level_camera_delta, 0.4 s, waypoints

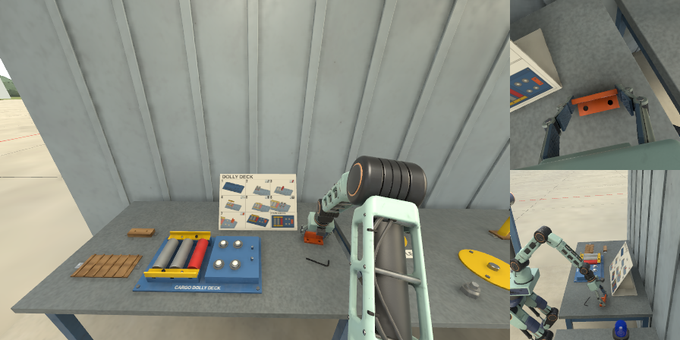R 292 639 638, 8 90 43, 98 0 -19, 89. Base. Camera 663, 0 41 91, 100 0 0

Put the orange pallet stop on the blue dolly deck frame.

R500500500500500500490 B500500500
